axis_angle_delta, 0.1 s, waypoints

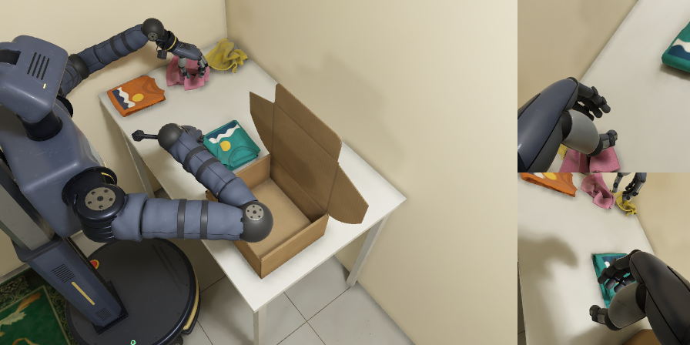R 360 -21 931, 0 0 -100, 66 75 0, 35, tips 15 22 124, 21 72 126, 4 72 125, -13 73 122, -28 75 109. L 570 293 914, 1 -1 -100, -91 42 -2, 28, tips 15 -26 124, 21 -69 125, 4 -69 125, -13 -70 122, -28 -72 109. Base. Camera 79 -804 1933, 34 48 -81, 81 -58 0

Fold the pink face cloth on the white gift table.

right position: 0.0 0.0 0.0; rotation: -0.52 0.32 0.80 0.8; gripper: 3.5; thumb: 0.0 0.0 0.0; index: 0.0 -0.1 -0.1; middle: 0.0 -0.1 0.0; ring: 0.0 0.0 0.0; little: 0.0 0.0 0.0
left position: 0.2 2.8 -1.6; rotation: 0.00 -0.01 1.00 2.9; gripper: 2.8; thumb: 0.0 0.1 0.0; index: 0.0 0.0 0.0; middle: 0.0 -0.1 0.0; ring: 0.0 0.0 0.0; little: 0.0 0.0 0.0
base: 0.0 0.0 0.1
